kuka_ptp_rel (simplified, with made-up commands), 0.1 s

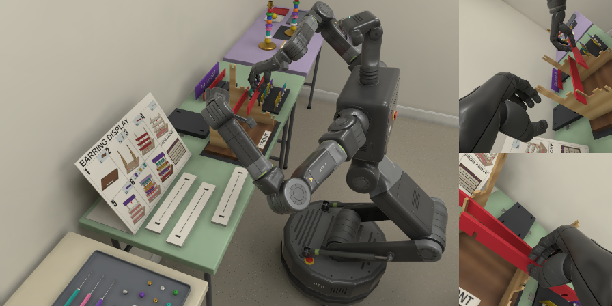R joints 130 17 -91 113 -105 82 -93, 454 46 211, 12 2 -99, 97 20 12, 2, tips 15 40 123, 21 57 125, 4 57 125, -12 57 121, -27 54 109. L joints 67 76 -17 93 128 -78 -57, 468 364 293, 46 -33 -83, -20 87 -45, 30, tips 15 -24 125, 21 -69 125, 4 -69 125, -12 -69 121, -28 -72 109. Torso joints 176. Base. Camera -24 1233 977, 34 -67 -66, -89 -46 0

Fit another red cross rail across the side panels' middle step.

R: PTP_REL {A1 -0.64, A2 -2.87, A3 -0.47, A4 -1.65, A5 -0.85, A6 -0.06, A7 1.32}
R: GRIP(0.0)
L: PTP_REL {A1 0.07, A2 -0.03, A3 -0.03, A4 0.07, A5 -0.06, A6 0.01, A7 0.09}
